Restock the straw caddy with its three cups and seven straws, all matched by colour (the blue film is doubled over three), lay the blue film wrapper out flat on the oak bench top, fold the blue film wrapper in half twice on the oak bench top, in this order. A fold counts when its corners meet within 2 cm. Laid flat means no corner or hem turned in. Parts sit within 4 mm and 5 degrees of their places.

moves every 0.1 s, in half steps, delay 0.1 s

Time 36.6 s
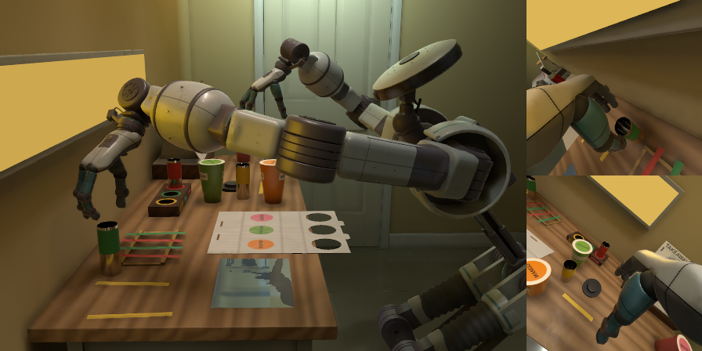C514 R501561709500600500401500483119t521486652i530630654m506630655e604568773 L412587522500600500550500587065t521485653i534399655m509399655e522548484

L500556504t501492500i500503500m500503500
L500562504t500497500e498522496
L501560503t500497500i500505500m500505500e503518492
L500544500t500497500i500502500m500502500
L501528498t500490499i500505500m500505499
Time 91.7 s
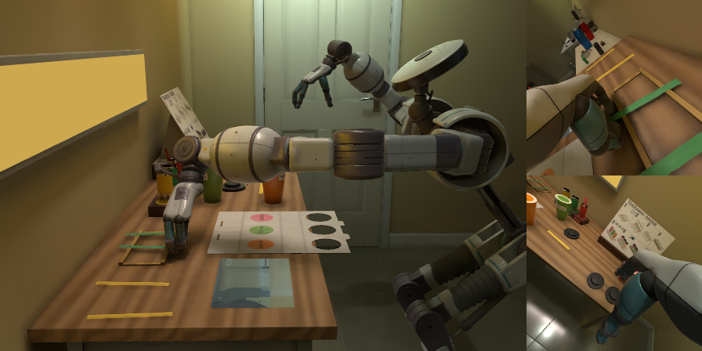C514 R554561792500600500402500483119t521486652i530630654m506630655e661575835 L446625553500600500509500600012t524464634i526419635m509445593e555561535

hold
Lt500498500i500501501
Lt500495500i500504501
hold
Li500505500
Lt500498500i501506500
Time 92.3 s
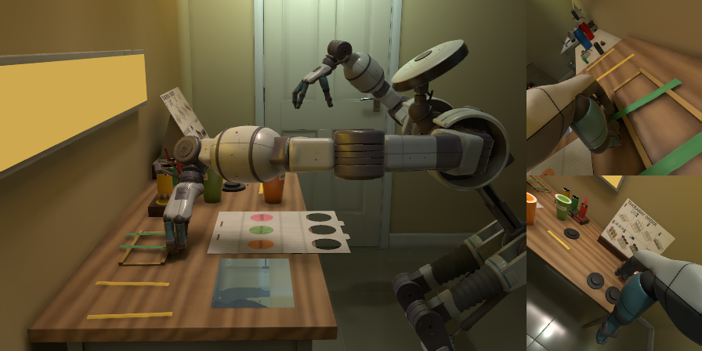C514 R554561792500600500402500483119t521486652i530630654m506630655e661575835 L446625553500600500509500600005t524460634i526423636m509445593e555561535

Lt500498500
Lt500497500i501505500
Lt500496500i501505500
Lt500496500i500505500
Lt500500499i500501499
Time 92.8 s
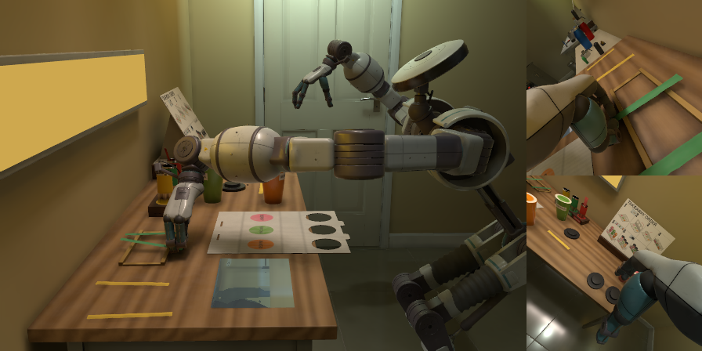C514 R554561792500600500402500483119t521486652i530630654m506630655e661575835 L446625552500600500509500600000t524457634i528430636m509445593e555561535

Lt500498498i500502498m500500499
Lt500497497i500503497m500501496
hold
Li501504499m500500496
Lm500500496
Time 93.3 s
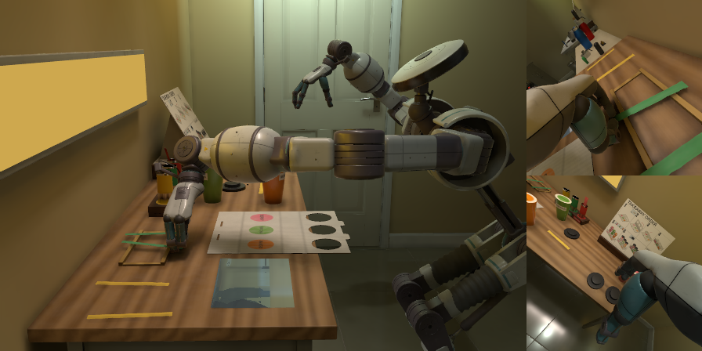C514 R554561792500600500402500483119t521486652i530630654m506630655e661575835 L446625553500600500509500600000t524457633i527431635m509446589e555561535

hold
Lm500500496
L499500502
L499486502500502500500t500496499m500500496
L498466503498504499500
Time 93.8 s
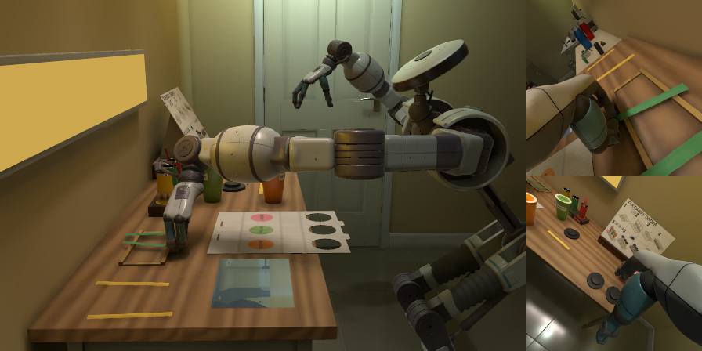C514 R554561792500600500402500483119t521486652i530630654m506630655e661575835 L446624553500600500510500600000t524457633i528432635m509446583e555560535

L496432510496512495500m500499497e499464509
L493406522495520492500e498452515
L489390536490532489500e499444521
L487390546488542485500e495444527
L485392550487548483500e491444532
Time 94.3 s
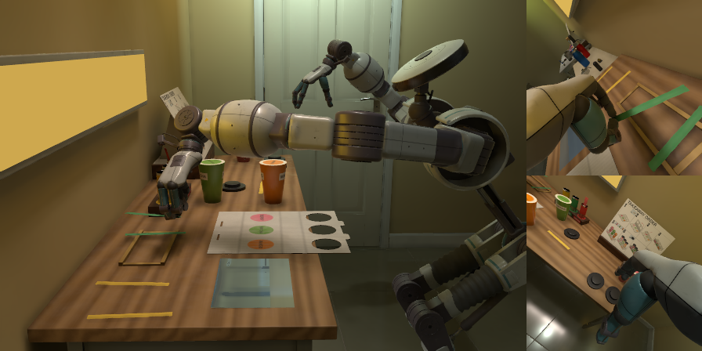C514 R554561792500600500402500483119t521486652i530630654m506630655e661575835 L444599559507599493533505594000t524457633i528431636m509445581e554548540

L485394550487548483500e493444533
L484392551487548483500e494446536
L487394551487548483500e495446537
L487394551486548484500e498446537
L489396552486550484500e502448534
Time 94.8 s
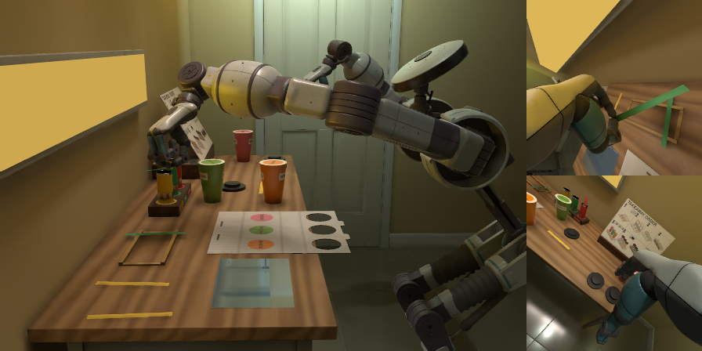C514 R554561792500600500402500483119t521486652i530630654m506630655e661575835 L441570572516595475572506569000t524457633i528431636m509445581e553533550

L489404552487550487500e502456530
L488412554486550491500e506460525
L489426555483550497500
L491440556483550501500e507486500
L491458556482548505500e502514485
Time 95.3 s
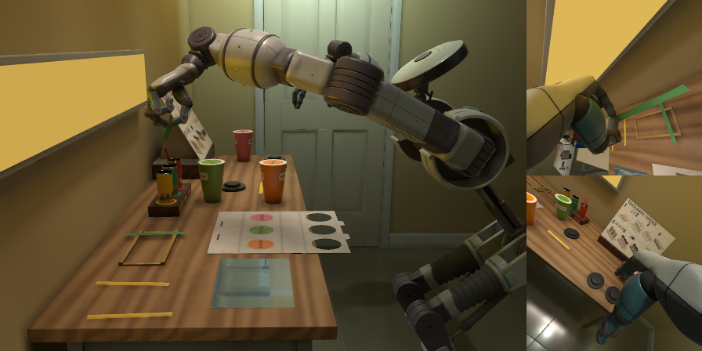C514 R554561793500600500402500483119t521486652i530630654m506630655e661576835 L438548586505589455596508528000t524457633i528431636m509445581e554524555

L492472554484548511500e499536471
L491488551485548517500e499552460
L492496550484546521500e504550455
L494504548483544523500e514536455
L494506551485546524500
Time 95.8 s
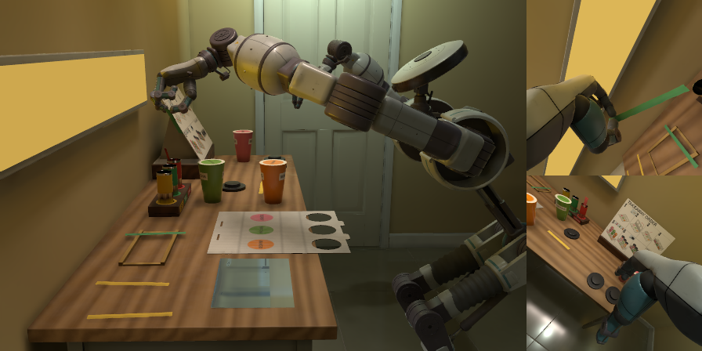C514 R553561792500600500402500483119t521486652i530630654m506630655e661576835 L434543600470579446595525482000t524457633i528431636m509445581e555534546

L495506549486546522500
L494508548486546522500
L492510547486546522500
L492510547486546522500e518530464
L493508545486546522500e519526467
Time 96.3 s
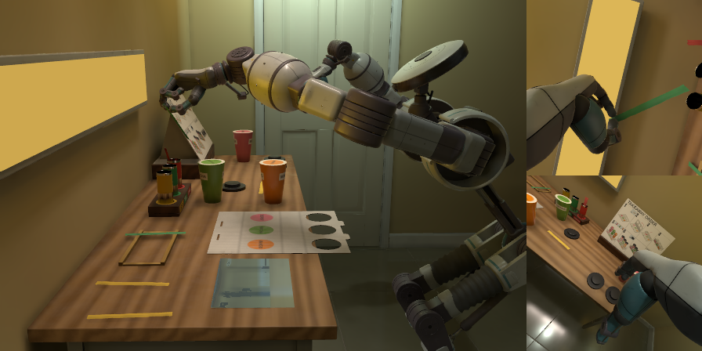C514 R554561792500600500402500483119t521486652i530630654m506630655e661575835 L431543614434561456572537441000t524457633i528431636m509445581e559541537

L493506545486546522500e516526470
L491510544484548521500e514526474
L488510545483548523500e510524480
L488510542486548522500e508522484
L487510544486548522500e505508492
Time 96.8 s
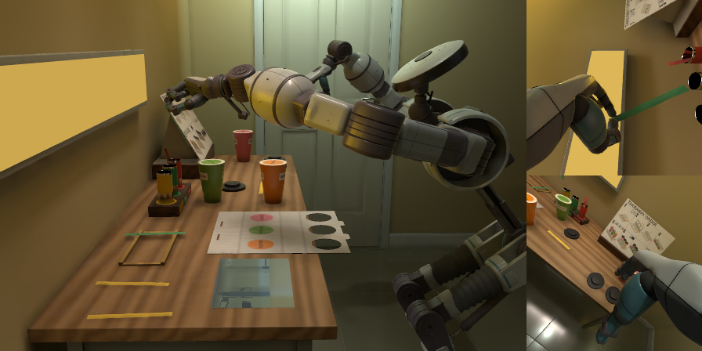C514 R554561792500600500402500483119t521486652i530630654m506630655e661576835 L428543628410539483532536413000t524457633i528431636m509445581e561547531

L487506544486548522500e506478501
L487508544486546522500e509440515
L485504543486546522500e507410535
L484504540484546521500
L484500537484546521500e485432557
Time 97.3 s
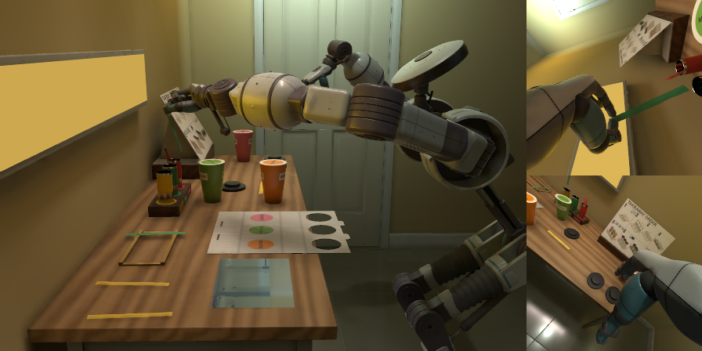C514 R554561792500600500402500483119t521486652i530630654m506630655e661576835 L425543642404519520485525404000t524457633i528431636m509445581e562532537

L483504539484546521500e468476555
L481508542483546520500e453510556
L481512542484546521500e446524560
L482518536487546520500e443534564
L486526529493544519500e442544565
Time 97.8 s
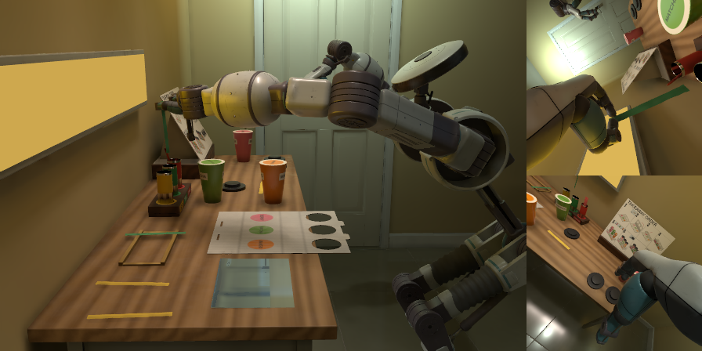C514 R554561792500600500402500483119t521486652i530630654m506630655e661576835 L421545654418505557443505418000t524457633i528431636m509445581e550533553

L489530517499534513500
L493528507502522508500
L497516501
hold
L503496499
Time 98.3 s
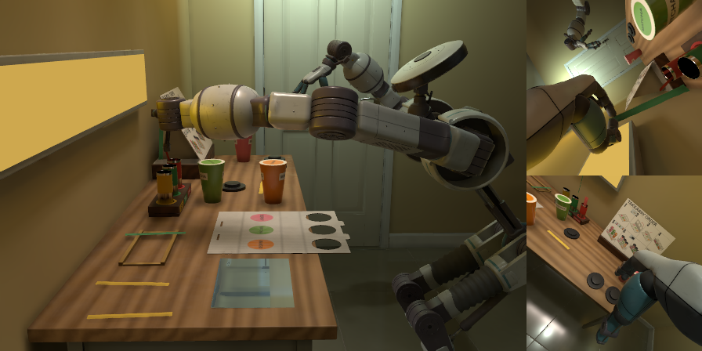C514 R553561792500600500402500482119t521486652i530630654m506630655e661576835 L420550657429500571429500429000t524457633i528431636m509445581e543541561

L502498501500500500500
hold
L498502499
L500504500500500493500
L500506500497500486500
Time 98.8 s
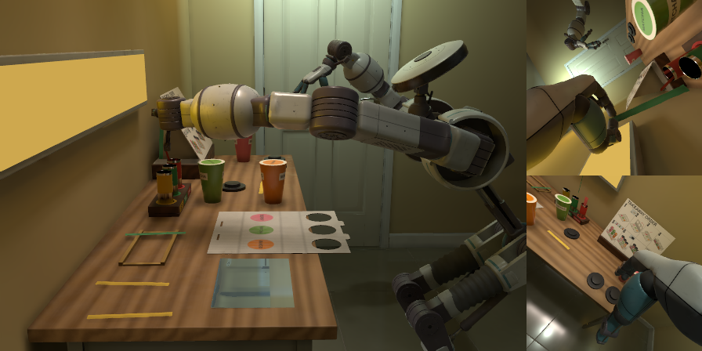C514 R554561792500600500402500483119t521486652i530630654m506630655e661576835 L420550657430502571429502430000t524457633i528431636m509445581e543541561

L500512504495498478500
L499522506493498474500
L498538503495500482500
L500552500
L499572497e495530490
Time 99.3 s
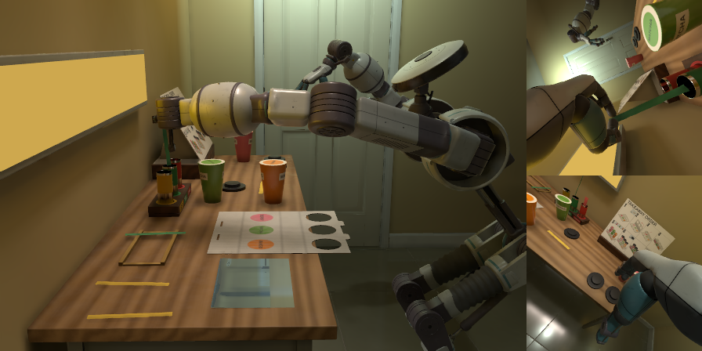C514 R554561793500600500402500483119t521486652i530630654m506630655e661576835 L420559658431516570430509429000t524457633i528431636m509445581e542541563

L499580497e494532491
L500588500e492538495
L501586503
L499570502
L498540499
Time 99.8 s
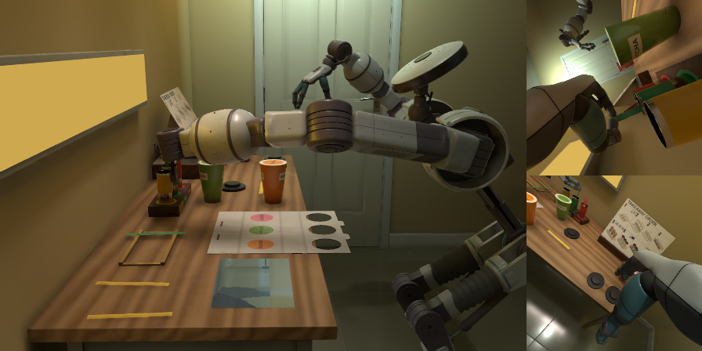C514 R553561792500600500402500483119t521486652i530630654m506630655e661576835 L420580658430515570430509429000t524457633i528431636m509445581e540551561

L501520498
hold
hold
hold
L500502500
hold
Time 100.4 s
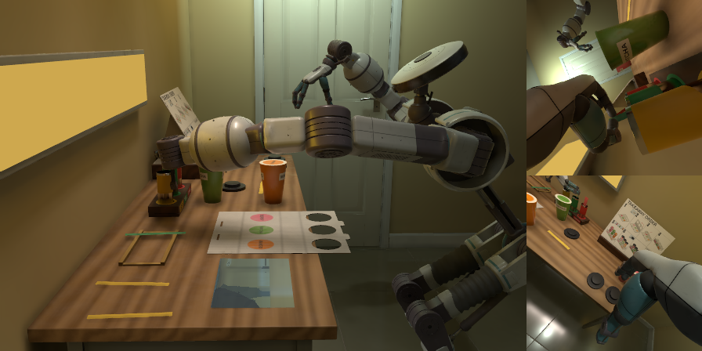C514 R554561792500600500402500483119t521486652i530630654m506630655e661576835 L420583658431515570430509429000t524457633i528431636m509445581e540552561

hold
L502500501
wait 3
Li500502498m500500501
Lt500501499i499497499m500501505
Lt500506500i498490500m500502510
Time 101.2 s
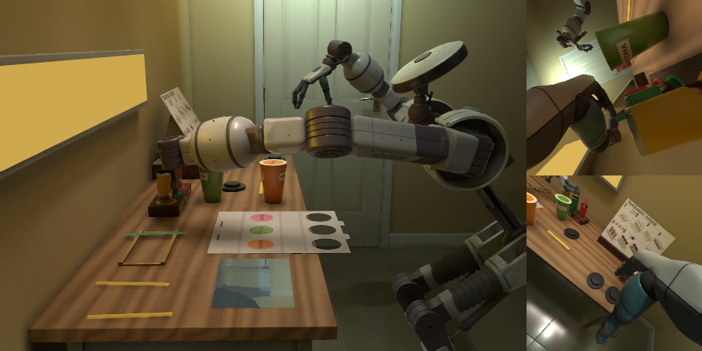C514 R554561792500600500402500483119t521486652i530630654m506630655e661576835 L420583658431515570430509429000t524457633i528431635m509445581e540552561

Lt500508500i498488500m500501510
Lm500500507
hold
Li500499500
hold
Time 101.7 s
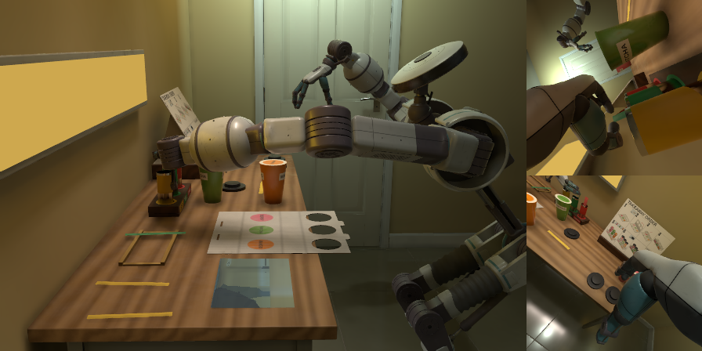C514 R554561792500600500402500483119t521486652i530630654m506630655e661576835 L420583658431515570430509429011t524464633i526419635m509446592e540552561

L501496498
L506490494
L514474485
L521454478
L521436478e523456479
L517432485
